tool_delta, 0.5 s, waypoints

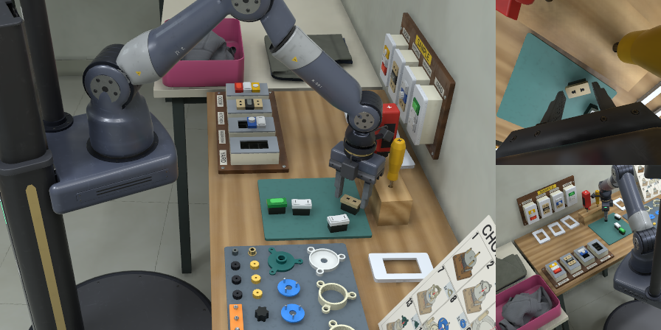R 249 895 1145, -1 100 0, 82 1 -58, 54. Base. Camera 943, 1 58 82, 100 -2 0

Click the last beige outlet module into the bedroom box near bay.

R500499503500500500479 B500500500
